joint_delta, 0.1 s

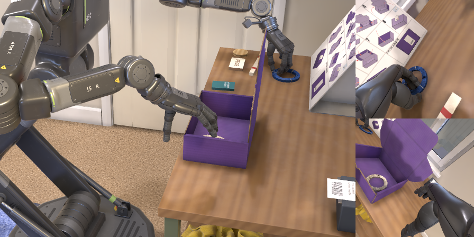R joints 21 73 -26 127 56 -52 23, 427 -269 913, 12 6 -99, 90 42 14, 95, tips 15 -8 124, 21 102 126, 4 102 126, -13 102 121, -28 100 105. L joints 47 47 -37 53 82 -55 -44, 584 446 776, 0 0 -100, -88 47 0, 15, tips 15 -29 124, 24 -59 126, 6 -59 125, -10 -40 64, -21 -39 57. Torso joints 289. Base. Camera 678 -1459 1662, -20 84 -50, 97 24 2

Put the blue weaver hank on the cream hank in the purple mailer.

R499501500501500501500499t500501500i500500500m500500500r500499500l500501500 L507526502556490476548485t501492498i499504499m500503499r500500497l501500498 B500500500
